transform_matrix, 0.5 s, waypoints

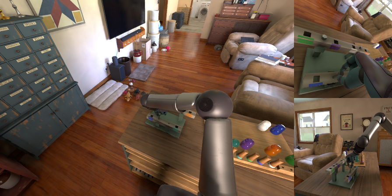R 531 320 140, 0 0 -100, 81 -59 0, 3, tips 16 34 124, 17 59 125, 7 45 62, -10 43 56, -22 42 51. Base. Camera 17 189 796, 66 30 -69, 41 -91 0
matrix: 0.592 0.806 0.001 0.531 0.806 -0.592 0.001 0.320 0.001 0.000 -1.000 0.140; gripper: 0.003; thumb: 0.016 0.034 0.124; index: 0.017 0.059 0.125; middle: 0.007 0.045 0.062; ring: -0.010 0.043 0.056; little: -0.022 0.042 0.051
base: 0.000 0.000 0.000

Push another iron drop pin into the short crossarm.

matrix: 0.586 0.810 -0.002 0.531 0.810 -0.586 -0.001 0.319 -0.003 -0.001 -1.000 0.120; gripper: 0.000; thumb: 0.020 0.061 0.113; index: 0.021 0.033 0.113; middle: 0.007 0.045 0.063; ring: -0.010 0.043 0.055; little: -0.021 0.041 0.051
